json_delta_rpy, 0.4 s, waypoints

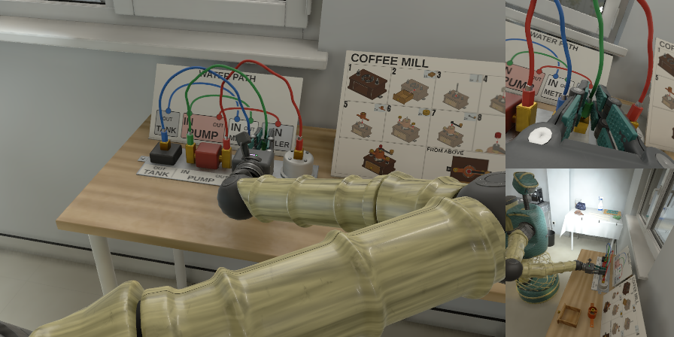R 790 -422 95, 99 -15 -3, -15 -99 0, 15. Camera -114 -459 619, 83 6 -55, 8 -100 1

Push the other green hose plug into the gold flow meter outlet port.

{"arm": {"position": {"x": 0.4, "y": 0.4, "z": -15.7}, "rotation": {"roll": 0.2, "pitch": 0.1, "yaw": 0.1}, "grip": 0.00}}
